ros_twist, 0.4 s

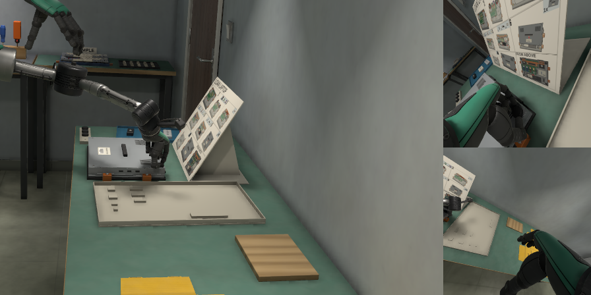R 438 -196 443, 0 0 -100, 100 0 0, 96, tips 15 -12 123, 21 106 124, 4 106 125, -13 107 122, -28 104 102. L 641 223 38, 1 0 -100, -19 -98 0, 16, tips 17 -25 106, 17 -69 108, 6 -44 72, -9 -40 62, -22 -39 56. Base. Camera 906 -1664 658, -4 96 -27, 99 6 8

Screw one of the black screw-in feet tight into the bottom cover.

right_twist: {linear: {x: 0.000, y: 0.000, z: 0.000}, angular: {x: 0.00, y: 0.00, z: 0.00}}
right_gripper: {position: 0.096}
right_thumb: {thumb_x: 0.000, thumb_y: 0.000, thumb_z: 0.000}
right_index: {index_x: 0.000, index_y: 0.000, index_z: 0.000}
right_middle: {middle_x: 0.000, middle_y: 0.000, middle_z: 0.000}
right_ring: {ring_x: 0.000, ring_y: 0.000, ring_z: 0.000}
right_little: {little_x: 0.000, little_y: 0.000, little_z: 0.000}
left_twist: {linear: {x: -0.002, y: -0.005, z: 0.001}, angular: {x: 0.01, y: -0.01, z: 0.90}}
left_gripper: {position: 0.000}
left_thumb: {thumb_x: 0.001, thumb_y: -0.004, thumb_z: 0.000}
left_index: {index_x: 0.002, index_y: 0.020, index_z: 0.000}
left_middle: {middle_x: 0.000, middle_y: 0.000, middle_z: 0.002}
left_ring: {ring_x: 0.000, ring_y: -0.003, ring_z: 0.009}
left_little: {little_x: 0.002, little_y: -0.001, little_z: 0.009}
cmd_vel: {linear: {x: 0.000, y: 0.000}, angular: {z: 0.000}}
